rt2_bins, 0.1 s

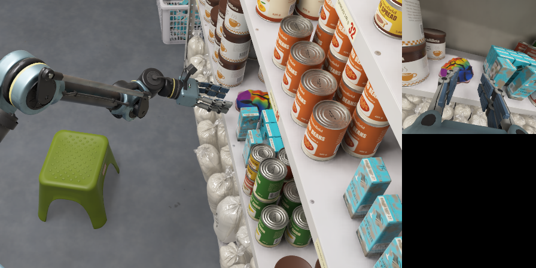R 453 1009 666, 68 65 -33, 69 -72 1, 54. Camera 1034 -55 1943, -33 54 -77, 80 60 8

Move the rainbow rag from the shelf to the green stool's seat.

0 133 142 126 120 136 128 137
